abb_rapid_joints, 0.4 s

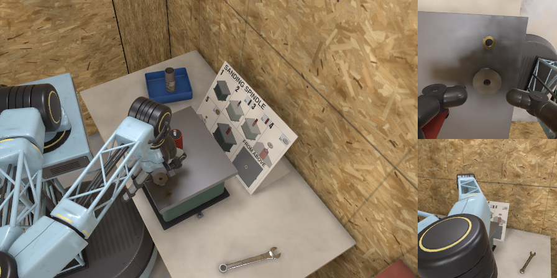R joints 104 84 102 145 -77 92 -146, 348 -214 234, -1 0 -100, -99 -14 1, 47, tips 0 -37 158, 30 122 159, 0 34 160, -30 124 157. Torso joints 506. Camera 265 -768 1183, 23 53 -81, 93 -37 2
MoveAbsJ [104.1,84.1,102.0,145.3,-76.6,92.2,-145.9], vmax, fine, tool0;
g_MoveTo 47.4;
Set_thumb [0.0,-36.9,158.0];
Set_index [30.3,122.1,159.3];
Set_middle [0.0,33.8,159.8];
Set_ring [-30.3,124.5,157.1];
Set_torso [506.1];

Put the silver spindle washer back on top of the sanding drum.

MoveAbsJ [104.1,84.7,99.6,145.7,-79.0,91.4,-145.8], vmax, fine, tool0;
Set_thumb [0.0,-36.7,157.9];
Set_index [30.3,126.1,155.4];
Set_middle [0.0,33.8,159.7];
Set_ring [-30.3,123.8,157.9];
